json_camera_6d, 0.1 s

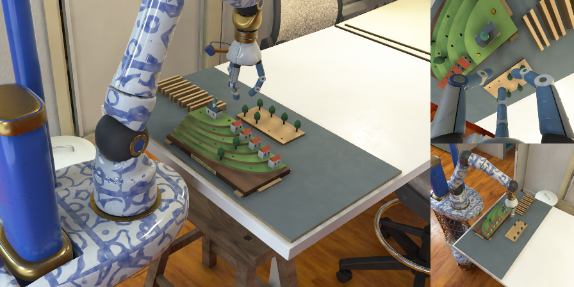R 71 -143 1533, -4 84 55, 48 -46 74, 38, tips 0 -27 147, 23 14 147, -23 13 147. Base. Camera 864, 4 -83 -55
{"arm": {"position": [0.071, -0.143, 1.533], "rotation": [-0.874, -0.297, 0.385, 0.484, -0.461, 0.743], "gripper": 0.038, "thumb": [0.000, -0.027, 0.147], "index": [0.023, 0.014, 0.147], "middle": [-0.023, 0.013, 0.147]}, "base": [0.000, 0.000, 0.000]}

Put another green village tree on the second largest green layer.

{"arm": {"position": [0.082, -0.146, 1.583], "rotation": [-0.885, -0.285, 0.369, 0.465, -0.481, 0.743], "gripper": 0.038, "thumb": [0.000, -0.027, 0.147], "index": [0.023, 0.014, 0.147], "middle": [-0.023, 0.013, 0.147]}, "base": [0.000, 0.000, 0.000]}
